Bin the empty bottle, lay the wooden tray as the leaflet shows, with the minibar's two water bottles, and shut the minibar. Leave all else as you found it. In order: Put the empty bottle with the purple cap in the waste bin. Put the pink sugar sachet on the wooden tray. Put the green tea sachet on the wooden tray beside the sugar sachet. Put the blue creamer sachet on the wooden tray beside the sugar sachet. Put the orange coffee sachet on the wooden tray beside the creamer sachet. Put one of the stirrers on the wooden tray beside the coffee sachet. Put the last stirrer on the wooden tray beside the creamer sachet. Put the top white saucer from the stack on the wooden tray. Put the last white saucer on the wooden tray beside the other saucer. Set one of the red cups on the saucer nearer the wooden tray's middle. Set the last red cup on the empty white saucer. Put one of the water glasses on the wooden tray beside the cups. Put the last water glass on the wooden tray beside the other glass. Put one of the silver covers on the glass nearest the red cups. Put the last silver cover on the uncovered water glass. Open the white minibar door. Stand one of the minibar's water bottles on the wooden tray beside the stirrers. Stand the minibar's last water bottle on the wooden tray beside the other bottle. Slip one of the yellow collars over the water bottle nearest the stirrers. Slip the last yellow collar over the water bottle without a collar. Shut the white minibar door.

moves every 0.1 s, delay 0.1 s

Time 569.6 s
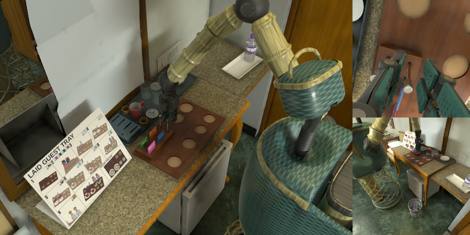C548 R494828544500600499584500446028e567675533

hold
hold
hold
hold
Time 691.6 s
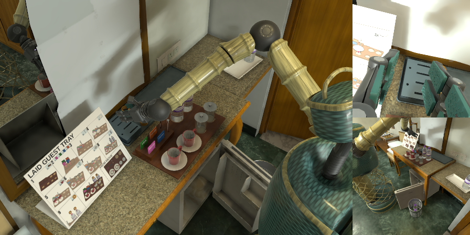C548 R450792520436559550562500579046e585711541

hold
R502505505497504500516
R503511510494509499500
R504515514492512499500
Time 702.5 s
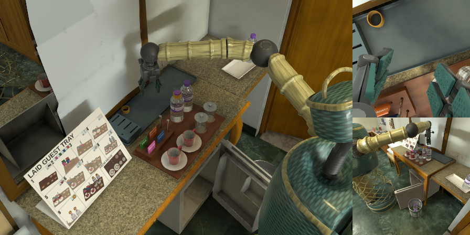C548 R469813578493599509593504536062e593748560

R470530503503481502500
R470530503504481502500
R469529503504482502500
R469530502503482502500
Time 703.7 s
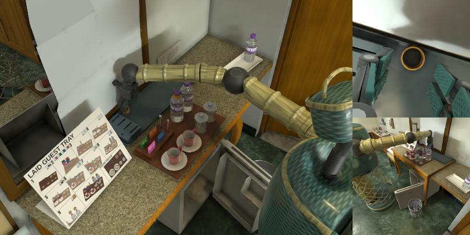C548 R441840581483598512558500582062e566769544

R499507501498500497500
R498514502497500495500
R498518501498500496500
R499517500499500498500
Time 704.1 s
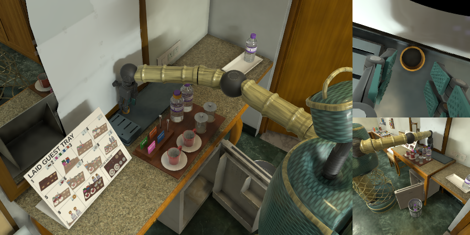C548 R441843582487599509557500582052e562772540

R500514500
R500513500
R500508499
R500502499
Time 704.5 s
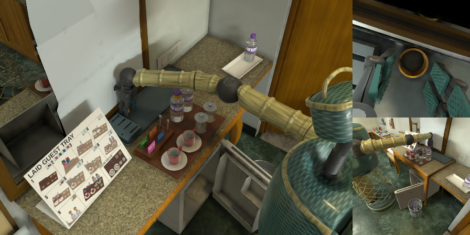C548 R441850582488599508557500582052e560777537

hold
R500499500500500500488
hold
hold
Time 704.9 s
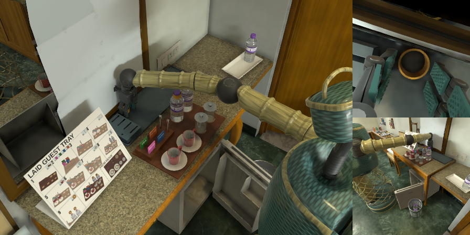C548 R441851582488599508557500582050e560777537

hold
R500500500500500500497
hold
hold
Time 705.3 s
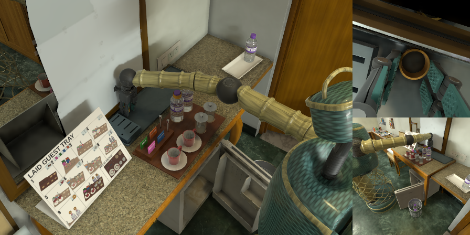C548 R441851582488599508557500582039e559777537

hold
R504485500500501500500
R510470501500502500500
R523463503500505500500
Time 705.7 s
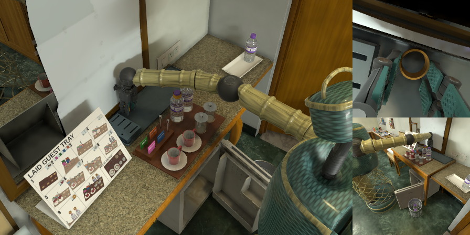C548 R442846582489599509558500581038e561776538

R535465504499508500500
R542466506499509500500
R543466506499509500500
R542466505499509499500
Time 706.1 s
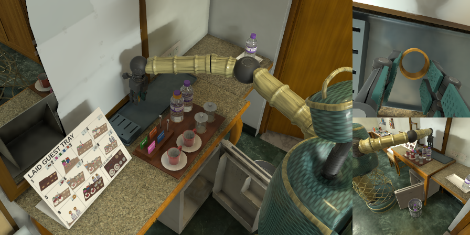C548 R457831584489599510567500574038e578763553

R543466505499510499500
R543467505499510499500
R543468505499510499500
R543467505500510499500e542483515
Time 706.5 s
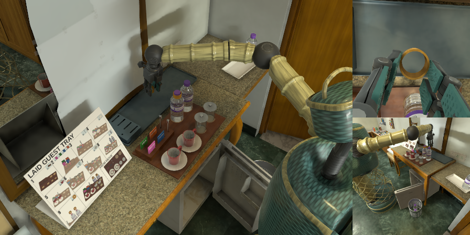C548 R475817586491599511577500563038e597751564

R543466505500509499500e542484513
R543467506499509500500e541481510
R544469506499510500500
R547477505499511499500
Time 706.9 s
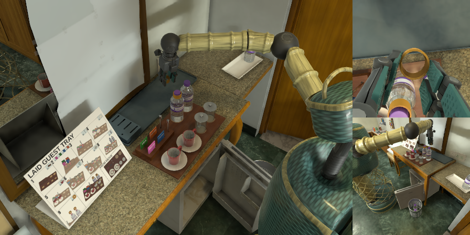C548 R494803588492599512586501552038e616743570

R548485505499511499500
R539492505500509499500
R529496504500506499500
R515499501499503499500
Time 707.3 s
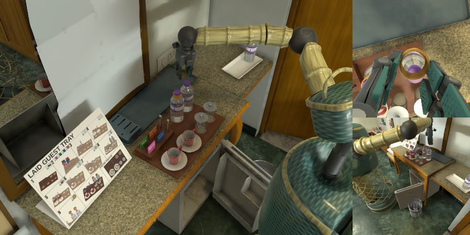C548 R513797591494599513592500539038e634738573

hold
hold
hold
R503507492
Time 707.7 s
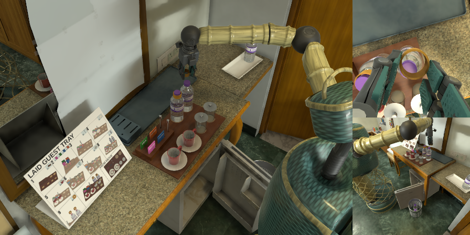C548 R515797591495599513593500537038e638738573

R505513485
R505513487
R503510492
R501509495500500500500
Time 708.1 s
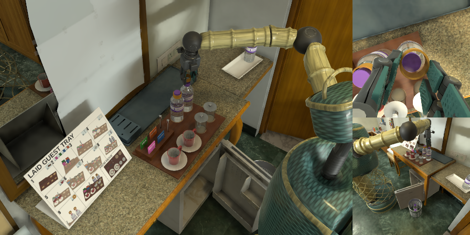C548 R517802586495599513593500537038e640739574

R500508498
R500508500
R500509500
R500509499
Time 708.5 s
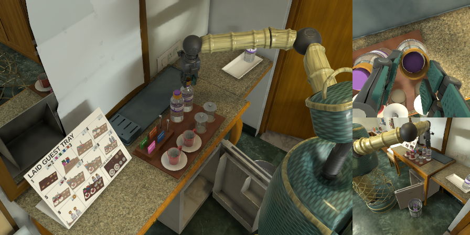C548 R517805586495599513593500537038e640740574

R500509499
R500508500
R500508500500500500513e500508502
Re500505501
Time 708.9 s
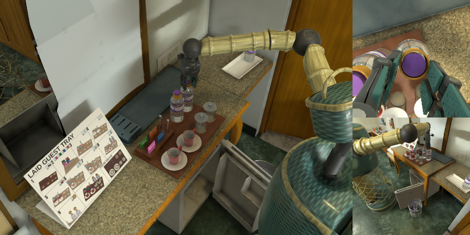C548 R517809586495599513593500537039e640742574

R500502499
hold
hold
hold
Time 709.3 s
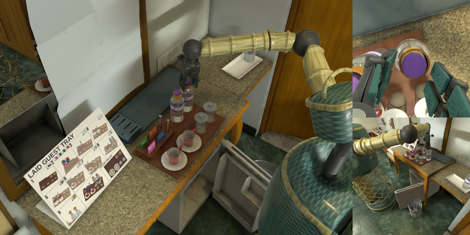C548 R517810585495599513593500537052e640743575

R499484500
R500469500501501500460
R505471498504507501460
R511483498506514502460
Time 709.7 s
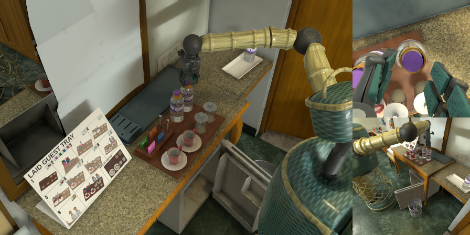C548 R518802586495599514594500535045e640740574

R513492500507517503464
R513494501508517503500
R513495499508517503500e509494499
R513494498508517503500e507494499
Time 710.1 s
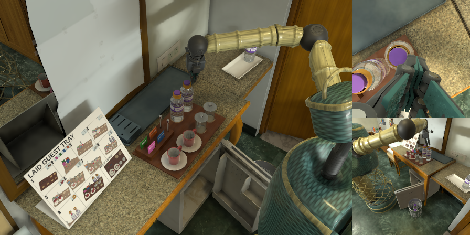C548 R523798586495596526599502511000e645735573

R513496499508517502500e505494499
R513496499508517502500
R513496498508517503500
R514496498508517503500
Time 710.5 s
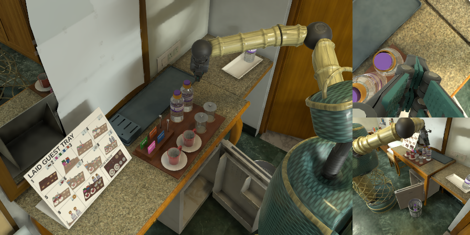C548 R529797585500592539599507485000e648732573

R519501497508517502500
R524507495508517502500
R532518491507516502500
R538527488505513502500e522511503
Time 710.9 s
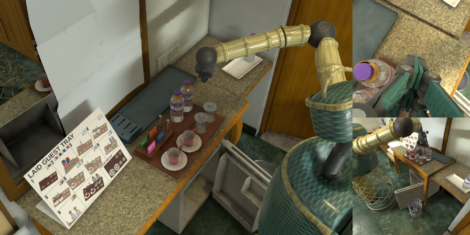C548 R539798583507587549591514461000e651730572

R540533487504508501500e525517504
R539537487502505500500e526519504
R537538486e526519503
R536540486
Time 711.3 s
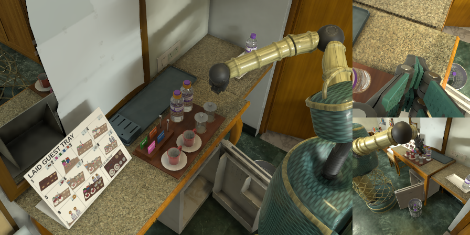C548 R556814578511585552586518452000e662736574

R536539486500500500500
R536539486
R536540485
R535539485e527523500
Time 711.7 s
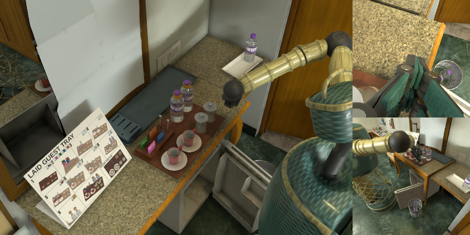C548 R572832572511584552586519452000e674745574

R535539486
R537540486
R536539486
R535538486
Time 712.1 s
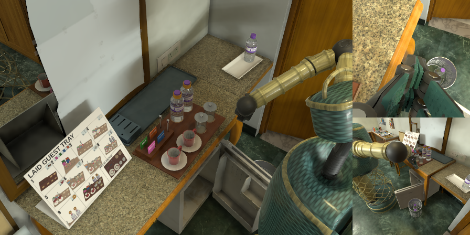C548 R588849566511584552586518452000e685754574

R536539486e525524494
R536539486
R536539486
R536539486
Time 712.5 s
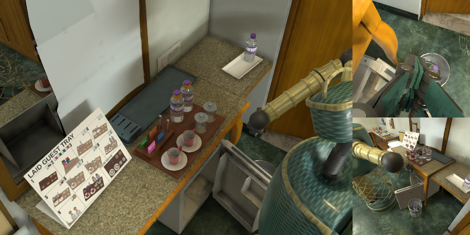C548 R604867560511584552586518452000e696764571

R535539485
R535539485e522520491
R535539486499500500500
R534541487
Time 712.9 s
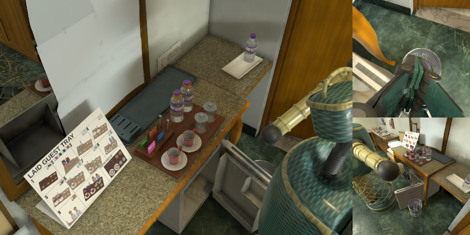C548 R620885554511584552586518452000e705772568

R527544489
R520549491
R512552495e481522507
R505551498e475525508
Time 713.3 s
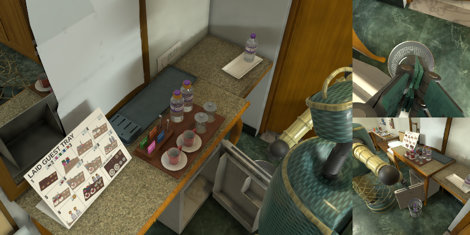C548 R631906550512585552586518452000e706780567

R501542499e477523506
R499529499e483516504
R500514499e491507502
R500503500
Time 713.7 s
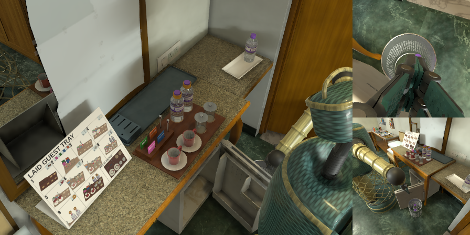C548 R632922550512585552586518452000e696790570

hold
hold
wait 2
R489499489500500501500
R477499478
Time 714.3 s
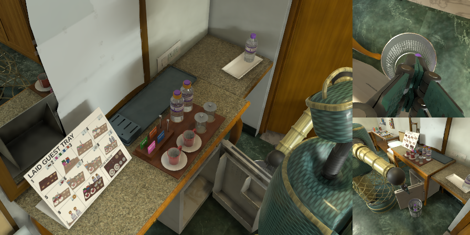C548 R632922550511585552586518452000e695790570

R471500473499500501500
R469500470498499503500e468516505
R467500469498499504500e468517504
R465500470498499504500e466517503
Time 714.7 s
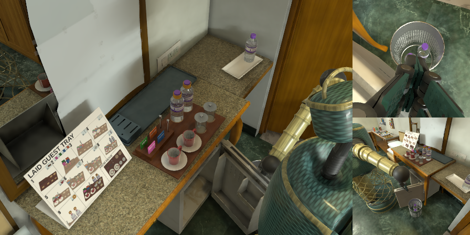C548 R620922539509586551586520452000e682796573

R463500475498499504500e466515502
R462500477498499504500e466515501
R461499481498499504500e465511501
R459499484498499504500e466510500
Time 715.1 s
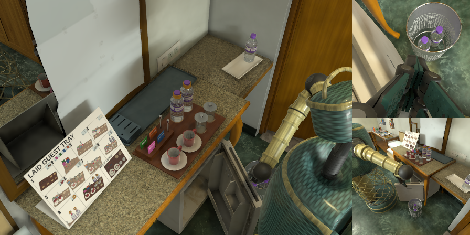C548 R604922527503587548585524453000e667803573

R457499487497499504500e469508499
R456500489497499504500e469508498
R456500493498499504500e470506498
R457500497498499504500e473503498
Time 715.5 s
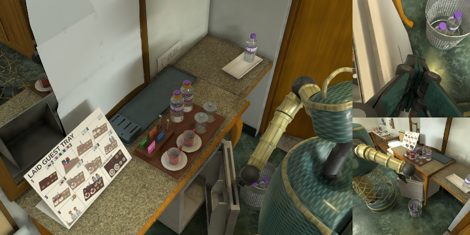C548 R586922521497589545584527453000e652807573

R464499500498499503500e479501498
R471499501499499503500
R476500502499500503500
R478500503499500502500
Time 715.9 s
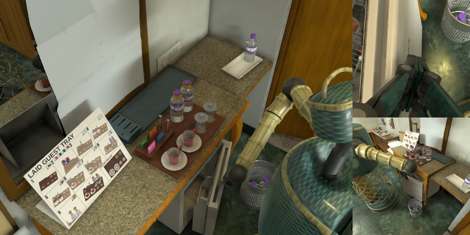C548 R569922521493590543583529453000e642808572

R478499503499499502500
R477499504499499502500
R479500506499500502500
R480500506499500502500e495501499
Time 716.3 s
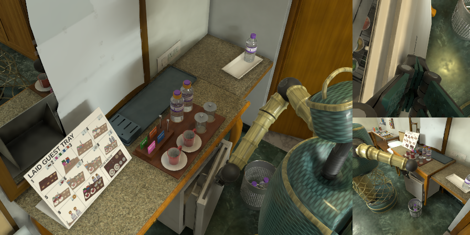C548 R559922522490590541583531453000e636807572

R483499505499499502500
R487499504
R490500504500500501500
R491500504500500501500
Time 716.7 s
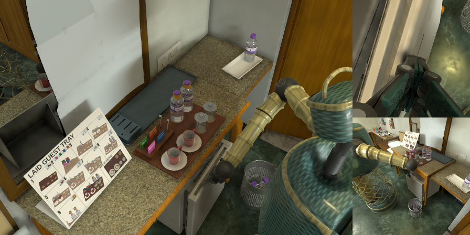C548 R552922524487591540582532453000e633807571

R492500504
R493500503499500501500
R495500501
hold
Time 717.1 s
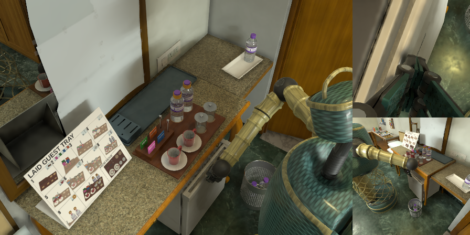C548 R548922526486591540582533453000e632807571

hold
hold
R510498493
R521496486
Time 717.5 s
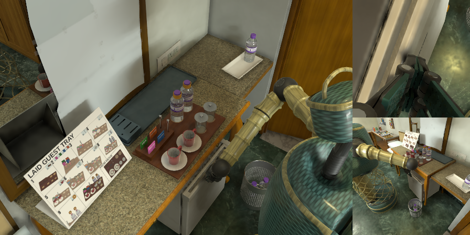C548 R548922526486591539582533453000e632807571

R528492479e515504501
R531488475500500500540e516504501
R525479474500500500540e510499501
R517470475500500500540e503494501
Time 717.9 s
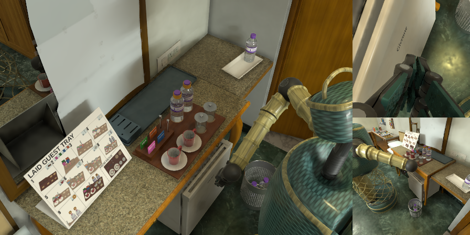C548 R561918516486591539582533453010e638807572

R511465476500500499540e498491502
R507465478500500499540e495491502
R504472484500500500540
R503482489501500500534
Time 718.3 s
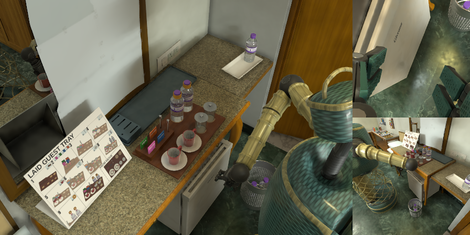C548 R565903506486591539582533453090e638804573

R501491494
R500497498500500499500
R500500500
hold
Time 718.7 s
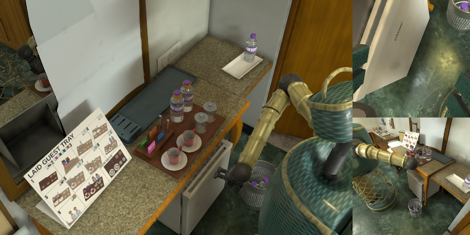C548 R566899504486591540582533453112e637802573

hold
hold
hold
hold
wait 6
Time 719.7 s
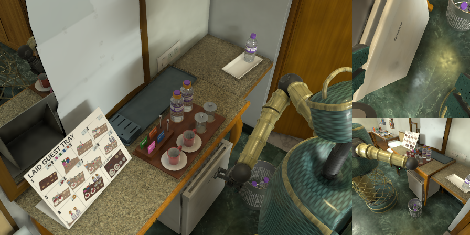C548 R566900504486591540582533453112e637802573

hold
hold
hold
hold
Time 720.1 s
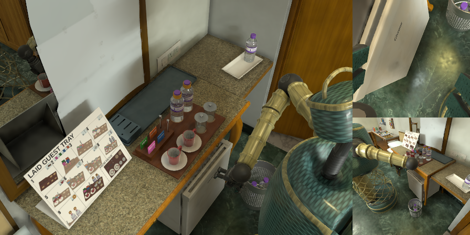C548 R566900504486591540582533453112e637802573

done
